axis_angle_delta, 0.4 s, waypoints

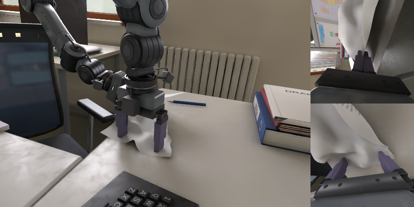R 495 -67 14, 2 5 -100, 94 -35 0, 94. L 456 140 22, 93 -14 -34, -34 5 -94, 6. Base. Camera 608 -538 291, -16 92 -36, 98 20 7

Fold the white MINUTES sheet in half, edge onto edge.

right position: -0.1 -0.1 -0.2; rotation: -0.40 0.64 0.66 0.1; gripper: 9.4
left position: 1.6 1.3 0.0; rotation: -0.02 -0.17 -0.98 3.5; gripper: 0.0
